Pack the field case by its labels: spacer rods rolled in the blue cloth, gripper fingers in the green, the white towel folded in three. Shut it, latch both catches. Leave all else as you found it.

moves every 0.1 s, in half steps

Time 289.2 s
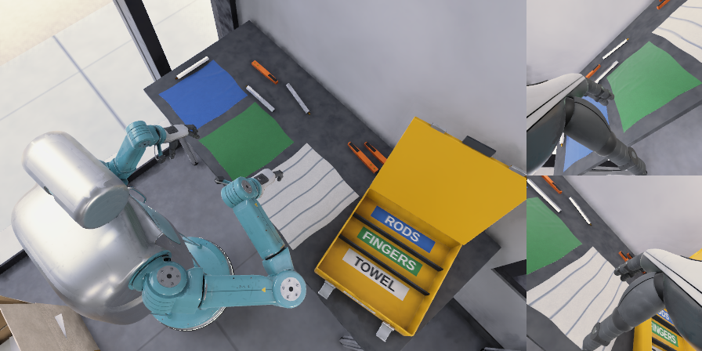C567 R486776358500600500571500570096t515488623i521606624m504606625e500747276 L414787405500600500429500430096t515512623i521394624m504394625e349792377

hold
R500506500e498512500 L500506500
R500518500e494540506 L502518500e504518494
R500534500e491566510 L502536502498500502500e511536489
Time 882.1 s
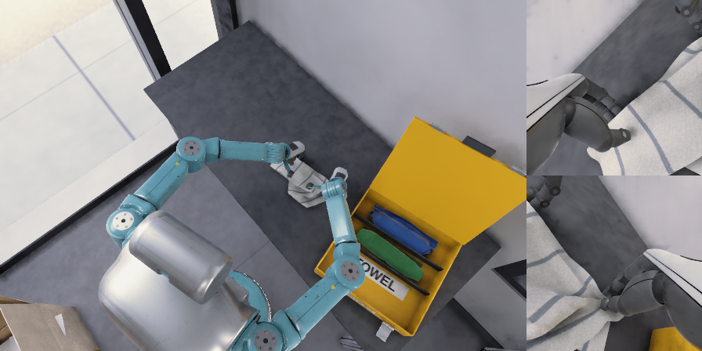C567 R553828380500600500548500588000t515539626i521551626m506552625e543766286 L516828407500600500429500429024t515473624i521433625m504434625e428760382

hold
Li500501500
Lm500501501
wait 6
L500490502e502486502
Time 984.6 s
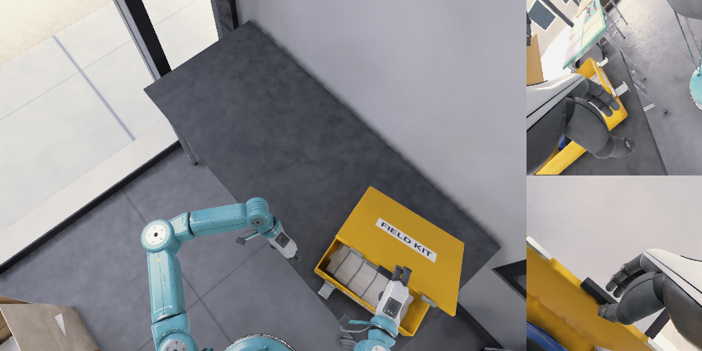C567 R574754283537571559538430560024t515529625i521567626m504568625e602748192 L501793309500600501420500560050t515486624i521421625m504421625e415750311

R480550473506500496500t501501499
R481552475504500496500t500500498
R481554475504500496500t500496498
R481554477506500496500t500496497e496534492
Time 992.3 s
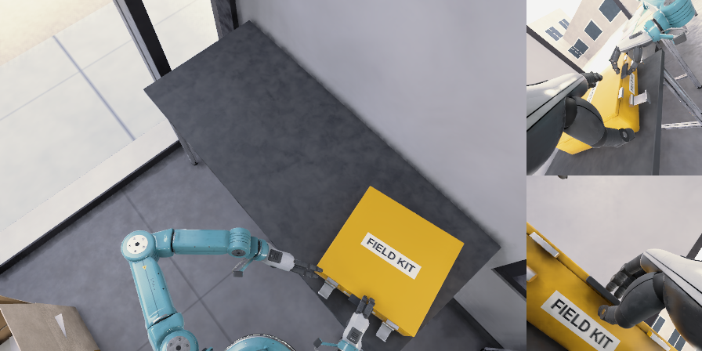C567 R564811270544560568532420550024t515528624i521566625m502567624e593783184 L506801297531595496408531523096t522474625i527358599m504349605e398755304

Ri500503501m501498499 L508520474493474478500t503503501
Rm504499500 L510520471493476480500t502504500
Rm504499502 L512520471495478482500
Ri500499499m504498502 L516520473499480482500
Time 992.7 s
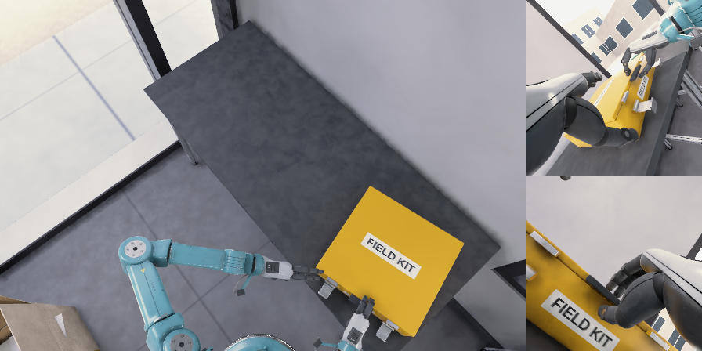C567 R564811270544560567532420551026t515528624i521569626m505568625e593783183 L508805291545589499411545505096t525477626i527358599m504349604e394761300

Rm503497502 L522524471501478480500t501500500
Rm501497501 L530530470503474478500t501498500
Ri500499500m498496500 L532534472505472478500t501497499
Rm496496498 L532534472505472478500t501496499
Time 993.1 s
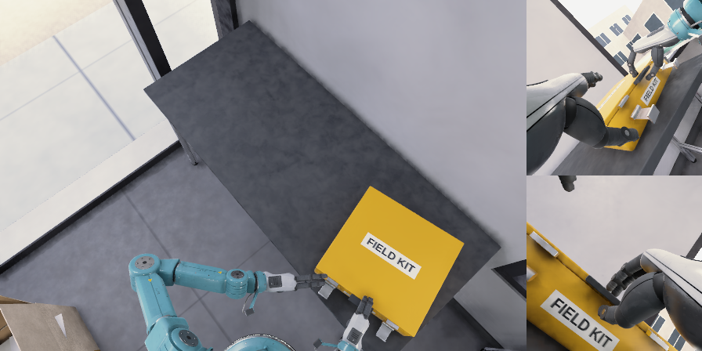C567 R564811270544560567532420550025t515528624i521568625m507568627e593783183 L514809285557582507418557493096t525477625i527358599m504349604e395783290

Rm496496497 L534536470505472478500t500496499
Rm496498497 L534536468505472480500
Rm498498497 L530534472505474482500
Rm500498497 L525530475505478484500
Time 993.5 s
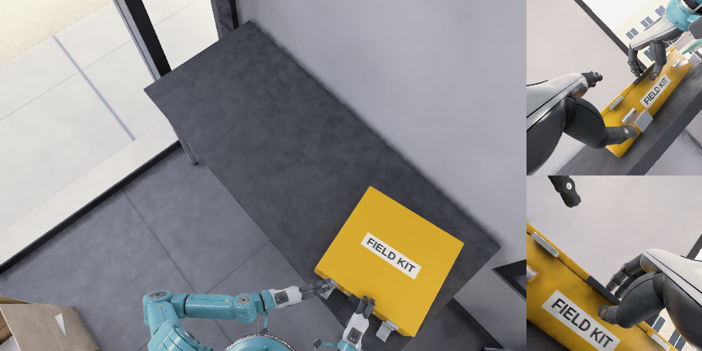C567 R564811270543560567532420551025t515528624i521568625m501568625e593783183 L522817279566571523433570477096t526473624i527358599m504349604e401806264

Ri500499500m503498498 L521522479503484488500
Rm504498500 L515516485502488492500
Ri500498500m504498502 L508508492
Rm503496502 L502504498500498498500
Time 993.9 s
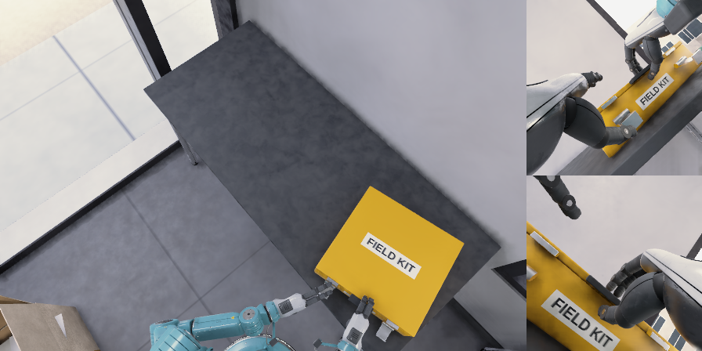C567 R564811270544560567532420551025t515528624i521568625m505567624e593783183 L525820276568566531440575473096t526472624i527358599m504349604e405812247

Rm502495502
Rm499496502
Rm497497500 L502500500
Ri499500500m496498498 L504502502
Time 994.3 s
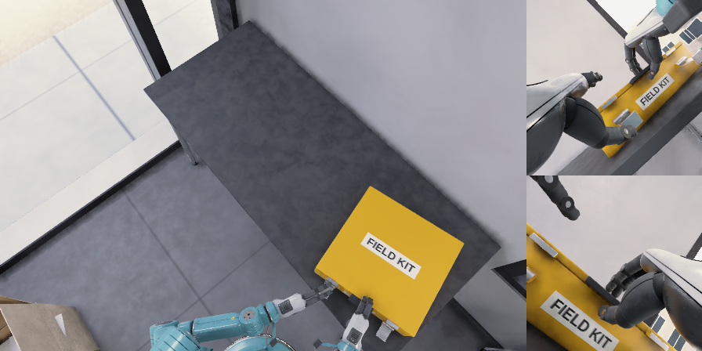C567 R564810270544559568532420550024t515528624i521566625m506567627e593783183 L525821276569566531440575473096t526472624i527358599m504349604e405813246

Ri500501500m496500498 L506506504
Ri500502500m496502498 L508508504
Rm498502498 L508508506
Ri501502500m501501498 L508506506
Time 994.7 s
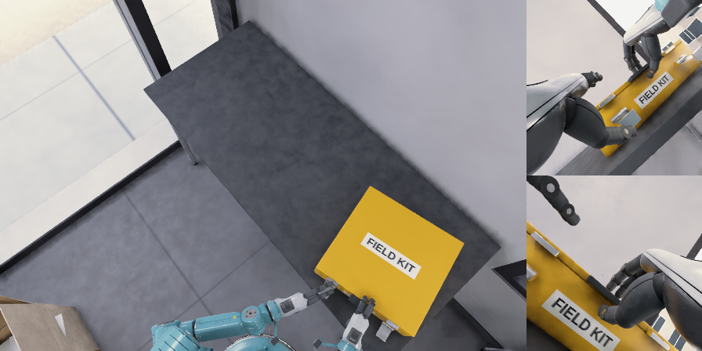C567 R564811270543560567532420551026t515528624i521568625m501569625e593783183 L526822277569566531440575473096t526472624i527358599m504349604e407813246

Ri501500500m504499499 L508508504
Ri501499500m503499501 L508508504
Ri500497499 L508506506
Ri499496499m500498501 L508506506
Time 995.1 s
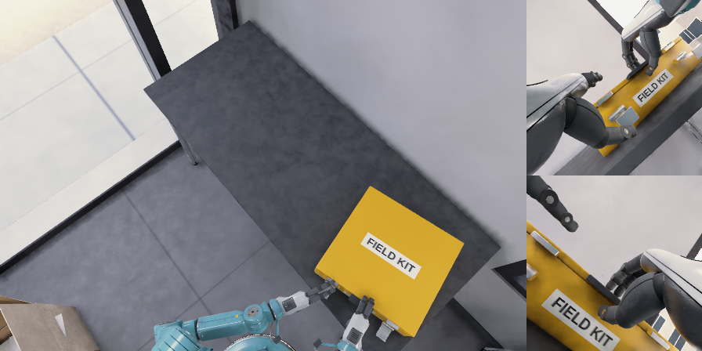C567 R564811270543560567532420551026t515528624i522568625m504569625e593783183 L528823278569566531440575473096t526472624i527358599m504349604e409814247

Ri498495499m500497501 L508506504
Rm500496501 L508506504502498500500
Ri498495500m500496501 L508506504
Ri499497500 L510506507
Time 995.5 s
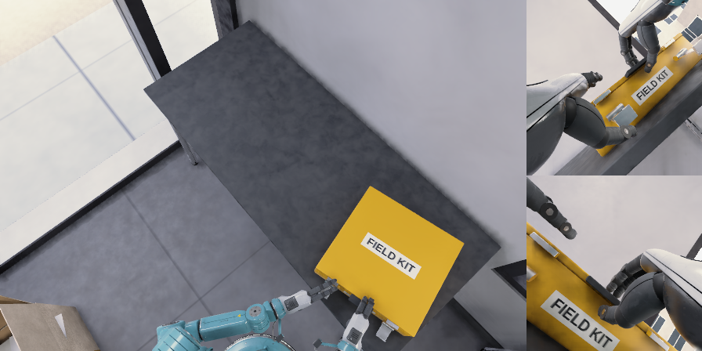C567 R564811270544560567532420550024t515528624i520566625m504567626e593783183 L530825279568566532440575473096t526472624i527358599m504349604e411815246

Ri501499501m500497499 L510504507
Ri502501500m501498497 L510502505
Ri504502500m501500497 L510502505
Ri504503499m501502497 L512502507
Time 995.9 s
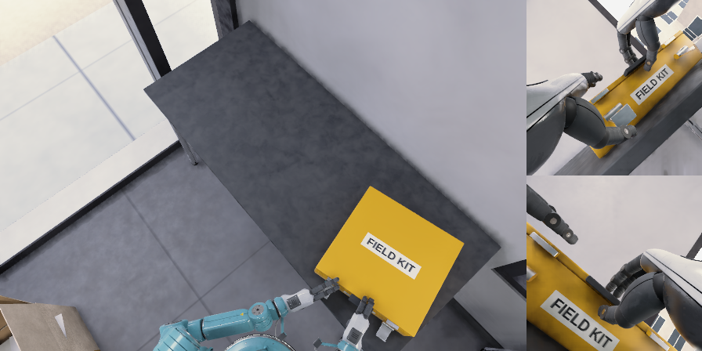C567 R564811270544560567532420550024t515528624i522567626m505567625e593783183 L532825280568566532440575473096t526472624i527358599m504349604e413815247

Ri503503499m500501498 L512502507
Ri500502499m499501500 L510502505
Ri496500500m499499502 L510500505
Ri496498500m499497502 L510500505
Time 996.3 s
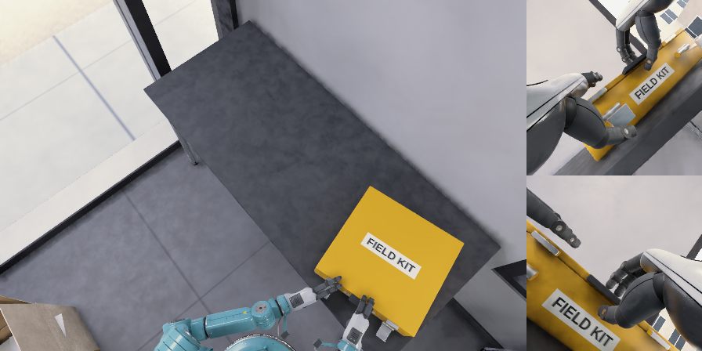C567 R564811270543560567532420551027t515528624i524570625m504569624e593783183 L534826281568566532440575473096t526472624i527358599m504349604e415816248

Ri497498501m499495502 L510500505
Ri500498500m500494501 L510500505t499505500
L508500504t499508500
Rm501495499 Lt499508500
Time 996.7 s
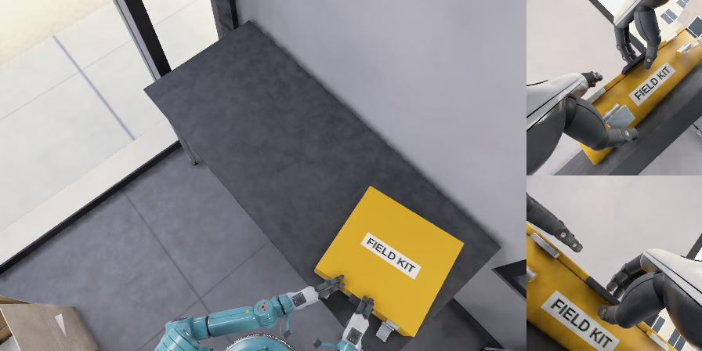C567 R564811270544560568532420550024t515528624i521567625m504567627e593783183 L536826282568566532440575473096t525477624i527358599m504349604e417816249

Rm501496498 Lt500503499
Rm502498497 Lt501494499
Rm502500497 Lt501489498
Rm501501497 Lt501491499
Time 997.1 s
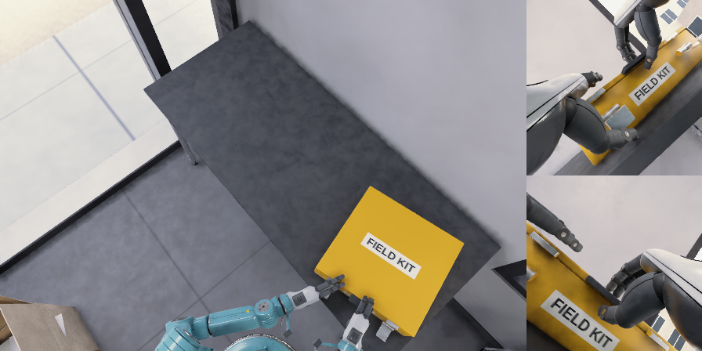C567 R564811270544560567532420550025t515528624i521567625m505567625e593783183 L536826282568566532440575473096t525476624i527358599m504349604e417816249

Ri500500501m499500498 Lt501494500
Rm498500500 L500494502t501495500
Rm498500502 L502490502t501498501
Ri501498500m499500502 L502488502t500498501
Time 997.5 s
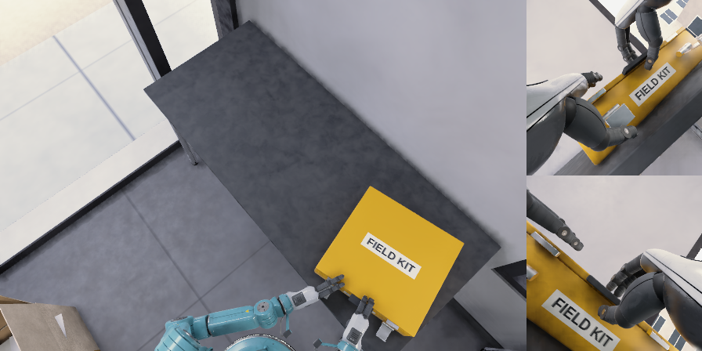C567 R564811270543560567532420551025t515528624i521568626m504568624e593783183 L536825282568566532440575473096t526474624i527358599m504349604e417816250

L502488502t500498500
Ri500497499m501499501 L502486500500502500500t499495498
Rm501498501 L502486502t499498498
Ri499497498m502497501 L502486502t498500498
